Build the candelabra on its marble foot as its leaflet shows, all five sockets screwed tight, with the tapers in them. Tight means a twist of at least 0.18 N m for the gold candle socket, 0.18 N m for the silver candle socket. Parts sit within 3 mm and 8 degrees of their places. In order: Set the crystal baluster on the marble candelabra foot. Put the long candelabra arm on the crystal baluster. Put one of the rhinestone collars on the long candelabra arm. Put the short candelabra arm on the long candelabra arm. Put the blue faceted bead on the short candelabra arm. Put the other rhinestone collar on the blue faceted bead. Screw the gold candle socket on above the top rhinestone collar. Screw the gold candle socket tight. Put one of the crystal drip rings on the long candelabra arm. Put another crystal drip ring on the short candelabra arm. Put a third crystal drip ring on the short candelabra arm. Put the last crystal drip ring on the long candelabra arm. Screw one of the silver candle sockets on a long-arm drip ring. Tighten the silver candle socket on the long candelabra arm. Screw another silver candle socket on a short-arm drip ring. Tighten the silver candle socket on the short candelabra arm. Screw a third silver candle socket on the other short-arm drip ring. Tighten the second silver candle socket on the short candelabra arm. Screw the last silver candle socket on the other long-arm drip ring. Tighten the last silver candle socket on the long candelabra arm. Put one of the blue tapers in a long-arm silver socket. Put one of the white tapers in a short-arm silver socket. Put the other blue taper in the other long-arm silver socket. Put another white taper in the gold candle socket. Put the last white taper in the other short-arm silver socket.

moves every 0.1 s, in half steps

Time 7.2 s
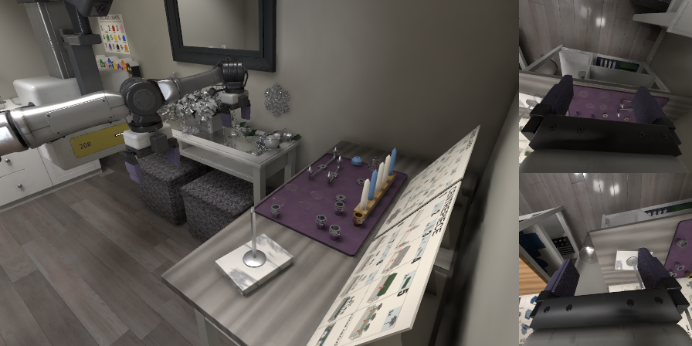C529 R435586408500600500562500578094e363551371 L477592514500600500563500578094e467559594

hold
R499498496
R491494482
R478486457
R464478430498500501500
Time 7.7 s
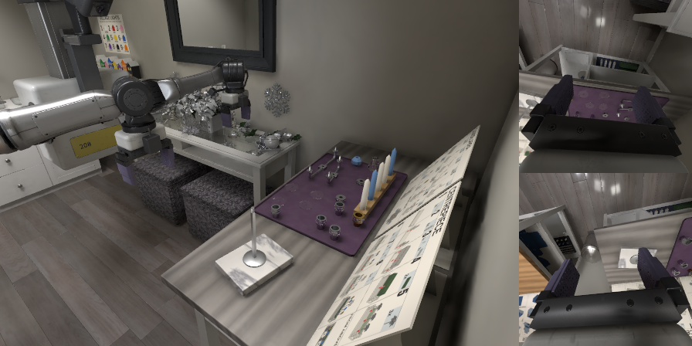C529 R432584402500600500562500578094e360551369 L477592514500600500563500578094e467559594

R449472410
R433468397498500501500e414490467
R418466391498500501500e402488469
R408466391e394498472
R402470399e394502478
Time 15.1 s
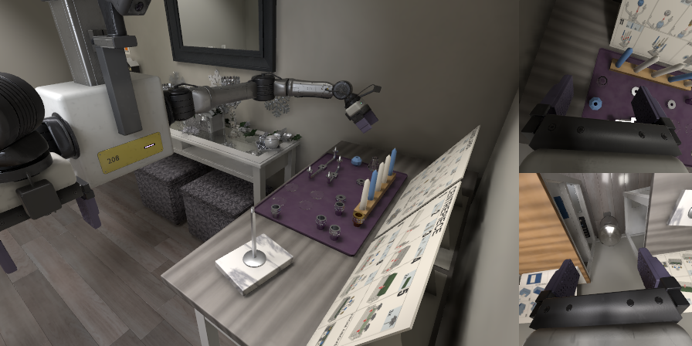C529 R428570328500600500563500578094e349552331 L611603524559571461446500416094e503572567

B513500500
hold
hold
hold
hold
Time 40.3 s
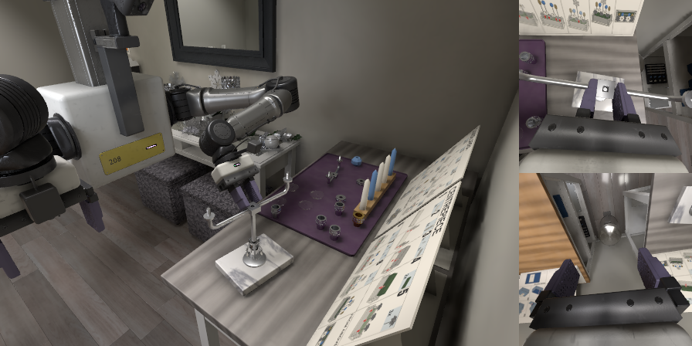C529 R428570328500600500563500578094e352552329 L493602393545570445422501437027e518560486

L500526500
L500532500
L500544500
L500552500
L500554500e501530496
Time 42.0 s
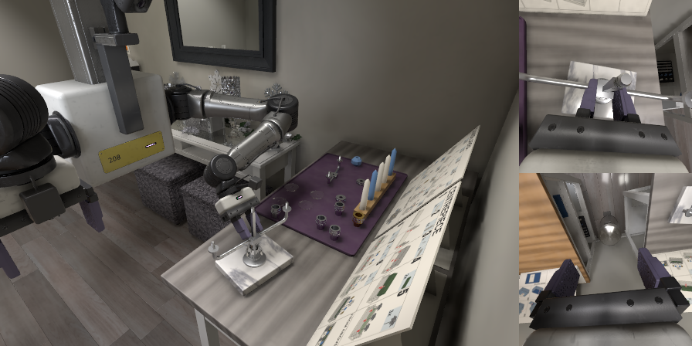C529 R428570328500600500563500578094e351551329 L493625394545571445422501437027e518574484

hold
hold
hold
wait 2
L490484512
L479468525
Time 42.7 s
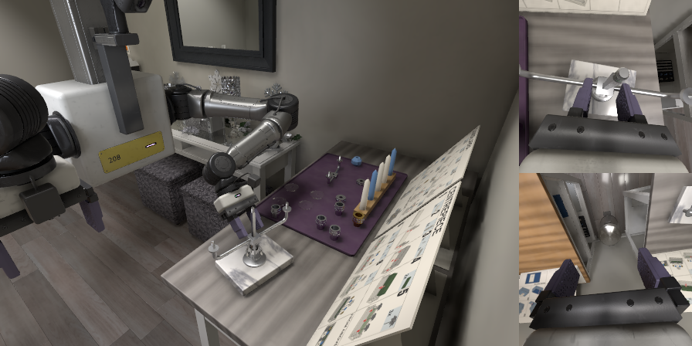C529 R428570328500600500563500578094e351551329 L491622395545571446422501437040e518574484

L473456537
L478454544500498500500
L514472557500494500500e512476551
L556494567500490500512e518486585
L579508571500488500500e514504597
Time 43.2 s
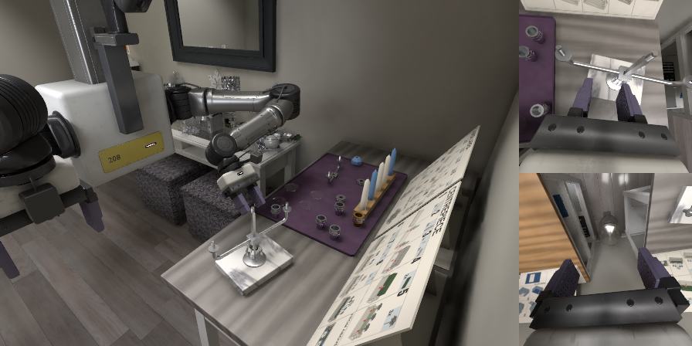C529 R428570328500600500563500578094e351551329 L494615408548570447425501434040e521568496

L583514570500488500500e511508600
Re500498500 L584516568500488500500e504508599
L586518567500488500500e499508596
L586520569500488500500e490510591
L586514567498488501500e489504587
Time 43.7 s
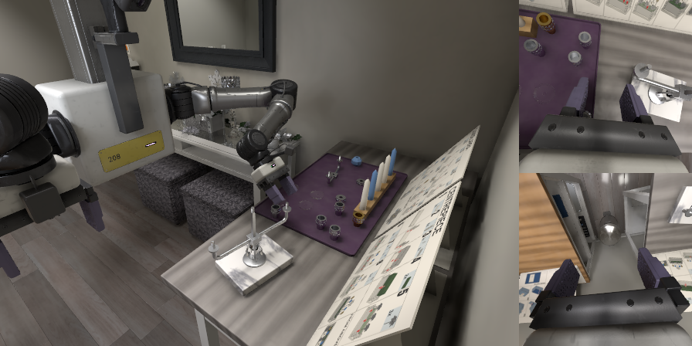C529 R428570328500600500563500578094e351550329 L517619427553570453433501426052e522570523

L584516567500488500500e485506582
L585516569499486498500e483504576
L584516567499486498500e481504571
L584516567500488500500e479506561
L584516567500488500500e480502556
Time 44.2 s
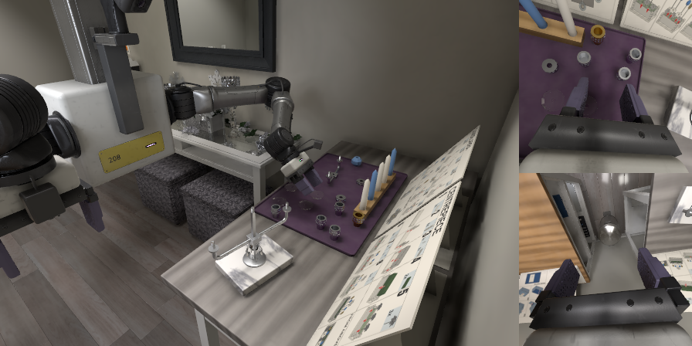C529 R428570328500600500563500578094e351551329 L543624447559570460443500418052e517572544

L584516567500488500500
L586514567500488500500
L585516569499486498500
L585516569499486498500
L584516567500488500500e489498523
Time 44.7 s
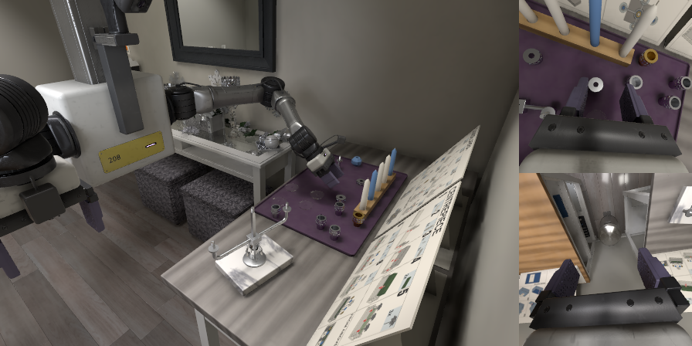C529 R428570328500600500563500578094e351551329 L564629464563570466452501412052e512573555

L584516567500488500500e491498516
L584514567499488498500e495498510
L584516567499488498500
L583514566500488500500
L576514562500488500500
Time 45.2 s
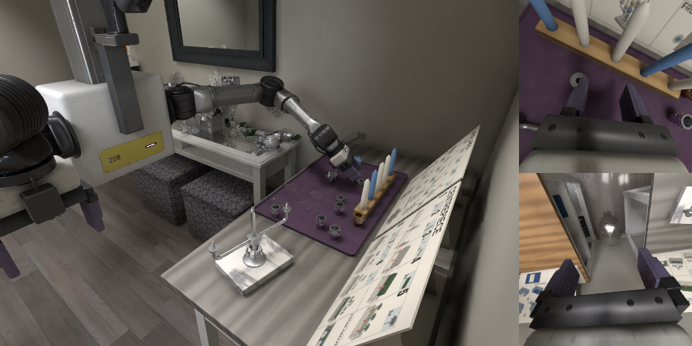C529 R428570328500600500563500578094e351551329 L587633482567570473462500407052e511573557

L566512553499490498500
L545508537500492500500
L527504522
L515502512500498500500
L506502506
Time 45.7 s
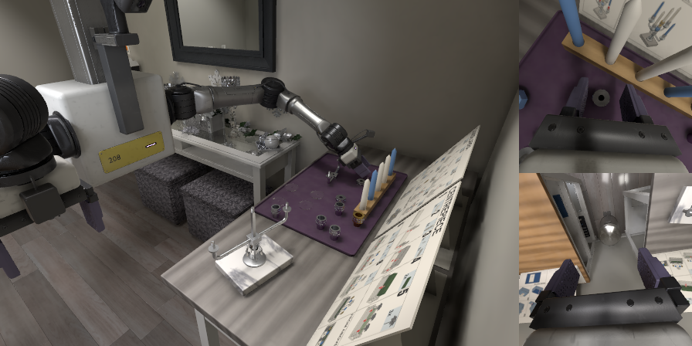C529 R428570328500600500563500578094e351551329 L599635492568569477468500405052e512575555

hold
hold
hold
L500514500
L500530500
L499538498
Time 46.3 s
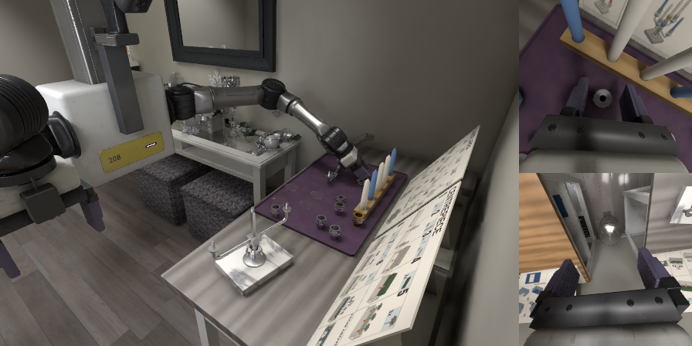C529 R428570328500600500563500578094e351551329 L599639492568569477468500405052e512576554

L499538498
L500530500e505506490
L500520500e504504492
L500508500e504502494
L500504500
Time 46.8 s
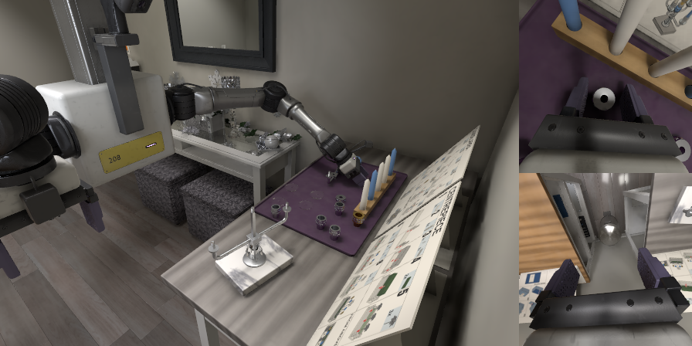C529 R428570328500600500563500578094e351551329 L599645492568569477468500405052e513578552

hold
L501500502500500500460
L500500500500500500460
L500500500500500500460
hold
L500500500500500500460
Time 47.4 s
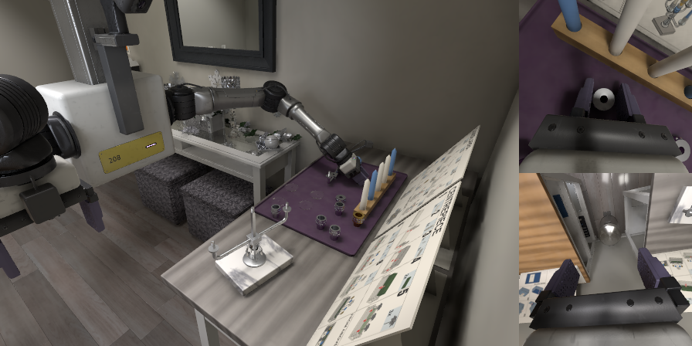C529 R428570328500600500563500578094e351551329 L599645492568569477468500405033e513578552

L500500500500500500463
hold
hold
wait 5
L494482496
L484464486
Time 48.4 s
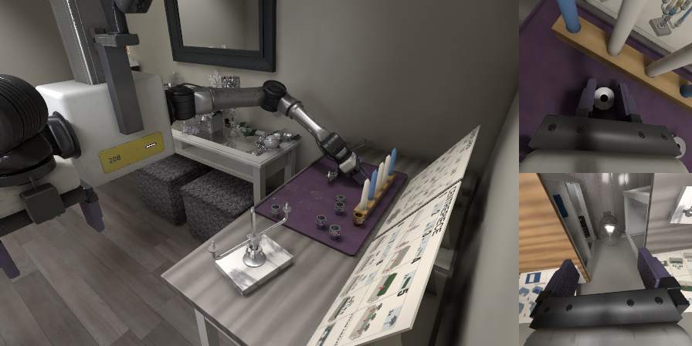C529 R428570328500600500563500578094e351551329 L598643491568569477468500405031e513577553

L462454467500502500500
L443454448
L431456438500502500500
L430456436500504500500e502482499
L430456436500504500500
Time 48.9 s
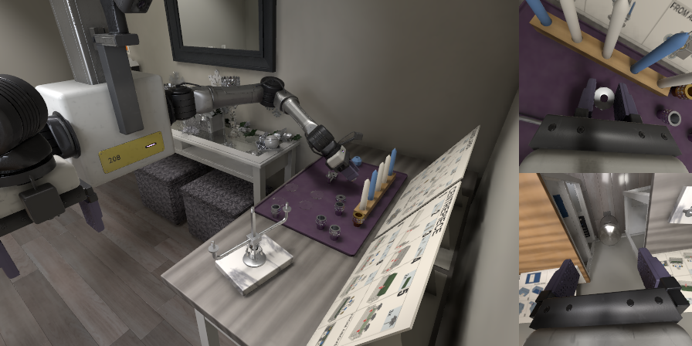C529 R428570328500600500563500578094e351551329 L583631478568569476466500406031e511574556

L430454436500504500500
L429456434
L429456434501504502500
L429456434
L430456436500504500500e515480465
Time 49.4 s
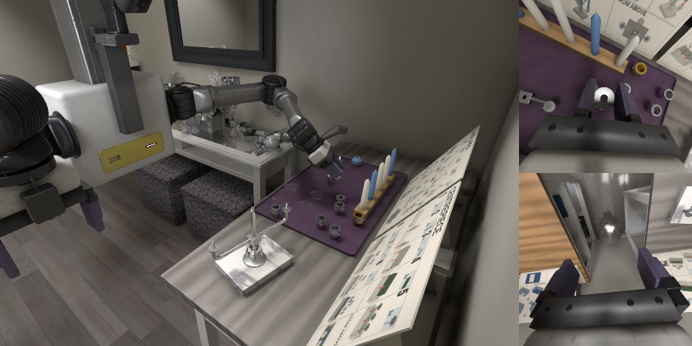C529 R428570328500600500563500578094e351551329 L562618459567569473463500407031e514571551

L430456436e517478460
L430456436500502500500e518480455
L430456436500504500500e518480449
L430456436500504500500e517476441
L430454436
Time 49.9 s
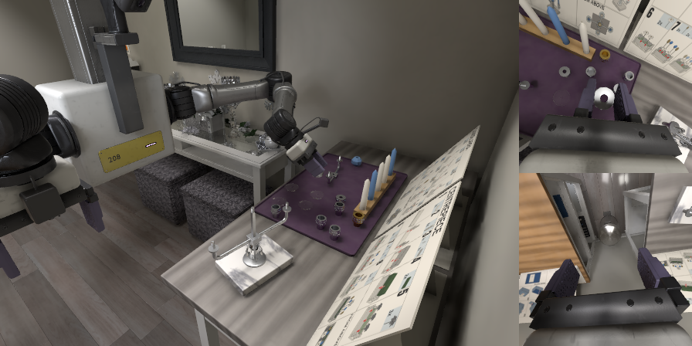C529 R428570328500600500563500578094e351551329 L542606442566569471460500408031e518564538

L428456437501504502500
L428456435
L430458436500504500500e508468421
L429464432e505464420
L427472433500504500500
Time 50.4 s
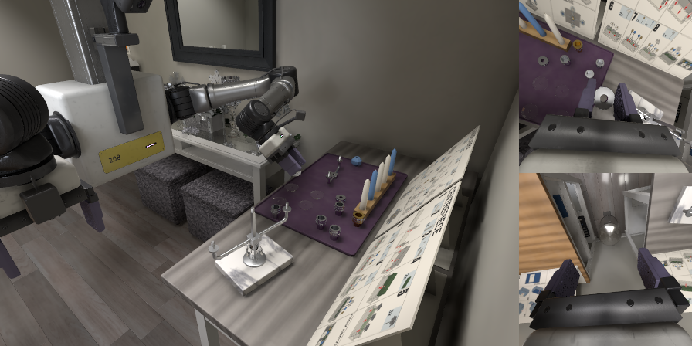C529 R428570328500600500563500578094e351551329 L523595424565569469457500410031e521557517

L422482430500504500500
L422492430500504500500
L422502430500504500500e487492400
L424506430500504500500e481490401
L424510430e478496404
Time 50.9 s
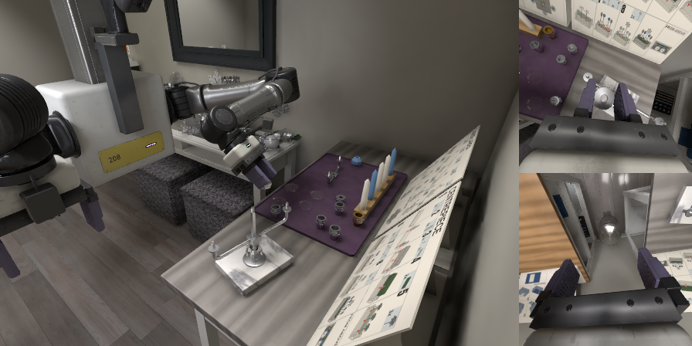C529 R428570328500600500563500578094e351551329 L501594405564569467454500411031e518553490

L428512435500504500500e474502411
L443510448e477504432
L462508467e480502452
L481504483
L494502496
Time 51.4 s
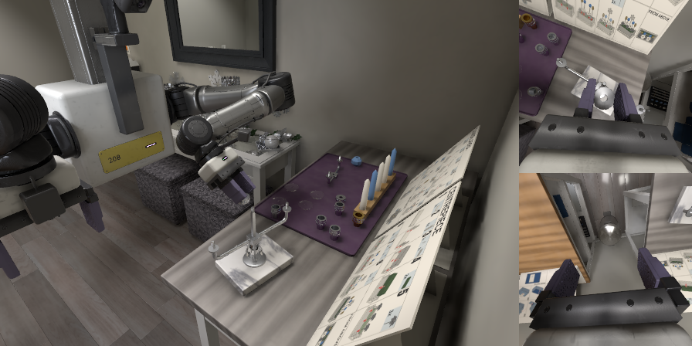C529 R428570328500600500563500578094e351551329 L490596395564569466453500412031e512554473

L500500500
hold
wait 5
L514500493
L529502485499502503500
L529506485
